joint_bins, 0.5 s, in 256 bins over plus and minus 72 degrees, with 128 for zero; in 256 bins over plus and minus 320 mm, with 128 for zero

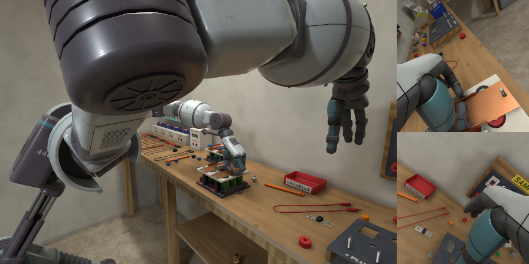R joints 59 118 -21 103 115 -54 2, 583 -637 312, 0 0 -100, 100 0 0, 119, tips 21 -14 152, 30 130 154, 6 130 155. L joints 131 17 -99 100 107 -47 -16, 623 -217 79, -2 1 -100, 4 100 1, 4, tips 24 -41 133, 27 -76 135, 9 -55 86. Torso joints 347. Base. Camera -54 -834 464, 60 77 -20, 78 -62 -3

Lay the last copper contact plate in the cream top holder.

128 128 128 128 128 128 128 255 128 128 128 128 128 128 128 128 128 131 128 127 129 129 130 132 21 128 129 128 128 127 128 128 128 129 128 128 128 128
